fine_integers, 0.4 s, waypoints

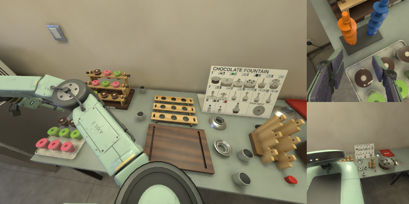R 550 577 128, 43 -24 -87, -47 -88 1, 52. Base. Camera 236 10 551, 70 9 -71, 12 -99 0
54956,57727,12833,28277,-7080,7395,5220,0,0,0

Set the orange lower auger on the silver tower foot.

55944,58910,12654,28411,-6760,7687,5222,6,1,0
